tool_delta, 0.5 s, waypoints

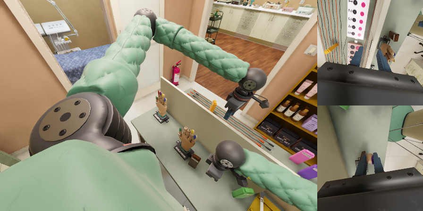R 238 632 177, 0 100 0, -65 0 -76, 18. L 347 487 395, -1 100 0, -80 -1 -60, 38. Base. Head 53 46. Camera 1676, 0 72 69, 100 1 0

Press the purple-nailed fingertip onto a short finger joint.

R403440416500500512482 L550367512501500500500 B500500500 E500500
